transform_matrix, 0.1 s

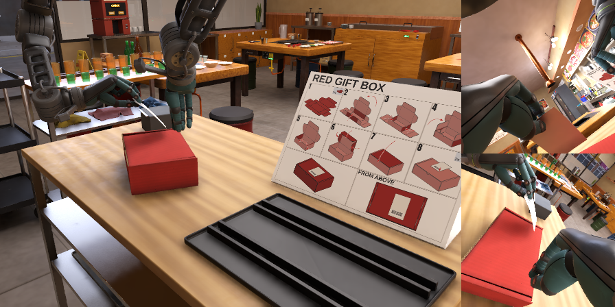R 73 -277 980, 0 -1 -100, 56 83 0, 0, tips 14 39 124, 21 48 125, 4 49 125, -12 51 121. L 85 -60 999, 81 -31 -51, -47 19 -86, 0, tips 15 -41 123, 23 -52 125, 6 -52 125, -10 -43 56. Base. Camera -430 -1031 1262, 62 69 -37, 74 -67 -1
right matrix: -0.827 0.563 0.001 0.073 0.563 0.827 -0.006 -0.277 -0.004 -0.005 -1.000 0.980; gripper: 0.000; thumb: 0.014 0.039 0.124; index: 0.021 0.048 0.125; middle: 0.004 0.049 0.125; ring: -0.012 0.051 0.121
left matrix: -0.360 -0.470 0.806 0.085 -0.933 0.192 -0.305 -0.060 -0.011 -0.861 -0.508 0.999; gripper: 0.000; thumb: 0.015 -0.041 0.123; index: 0.023 -0.052 0.125; middle: 0.006 -0.052 0.125; ring: -0.010 -0.043 0.056
base: 0.000 0.000 0.000

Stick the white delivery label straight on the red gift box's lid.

right matrix: -0.827 0.563 0.001 0.073 0.563 0.827 -0.006 -0.277 -0.004 -0.004 -1.000 0.980; thumb: 0.015 0.042 0.123; index: 0.022 0.049 0.125
left matrix: -0.380 -0.471 0.796 0.069 -0.925 0.206 -0.320 -0.101 -0.013 -0.858 -0.514 0.993; thumb: 0.016 -0.052 0.119; index: 0.022 -0.046 0.122; middle: 0.006 -0.046 0.122
